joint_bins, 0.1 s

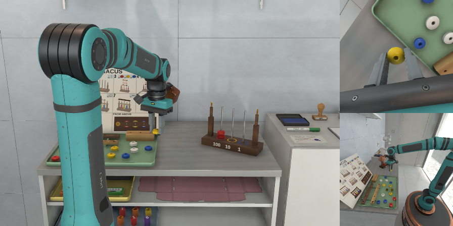R joints 0 -7 116 0 70 16, 571 -2 110, 0 1 -100, 29 96 1, 28. Camera -659 -412 599, 91 27 -31, 28 -96 0

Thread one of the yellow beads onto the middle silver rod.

134 131 120 128 132 122 0
